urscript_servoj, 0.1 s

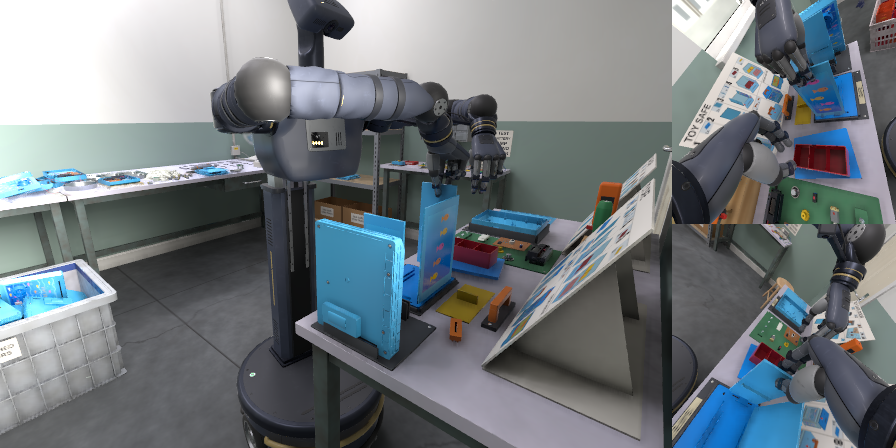R joints 94 14 -93 98 110 -51 -26, 407 124 218, -1 4 -100, -23 97 4, 0, tips 14 40 123, 23 52 125, 6 53 125, -10 43 56, -20 38 54. L joints 58 89 -57 131 92 -55 -2, 402 277 208, -1 0 -100, -72 70 0, 20, tips 15 -29 124, 24 -64 125, 6 -64 125, -10 -40 66, -21 -39 59. Torso joints 649. Base. Camera 914 -519 381, -79 54 -30, 57 82 -1
servoj([1.6374, 0.2523, -1.6206, 1.7146, 1.9120, -0.8892, -0.4542]) # right
rq_move(255) # right
set_thumb([0.014, 0.040, 0.123]) # right
set_index([0.023, 0.052, 0.125]) # right
set_middle([0.006, 0.053, 0.125]) # right
set_ring([-0.010, 0.043, 0.056]) # right
set_little([-0.020, 0.038, 0.054]) # right
servoj([1.0206, 1.5510, -0.9998, 2.2926, 1.6039, -0.9525, -0.0369]) # left
rq_move(203) # left
set_thumb([0.015, -0.029, 0.124]) # left
set_index([0.024, -0.064, 0.125]) # left
set_middle([0.006, -0.064, 0.125]) # left
set_ring([-0.010, -0.040, 0.066]) # left
set_little([-0.021, -0.039, 0.059]) # left
set_torso([0.649])
set_base([0.000, 0.000, 0.0000])

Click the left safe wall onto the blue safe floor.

servoj([1.6046, 0.2659, -1.6067, 1.6828, 1.9336, -0.9013, -0.5079]) # right
set_thumb([0.021, 0.081, 0.097]) # right
set_index([0.018, 0.030, 0.113]) # right
set_middle([0.005, 0.032, 0.111]) # right
set_ring([-0.010, 0.042, 0.056]) # right
servoj([1.0212, 1.5491, -0.9995, 2.2925, 1.6026, -0.9546, -0.0351]) # left
rq_move(204) # left
set_thumb([0.015, -0.030, 0.124]) # left
set_index([0.024, -0.065, 0.125]) # left
set_ring([-0.010, -0.040, 0.065]) # left
set_little([-0.022, -0.039, 0.059]) # left
set_base([0.000, 0.000, 0.0003])
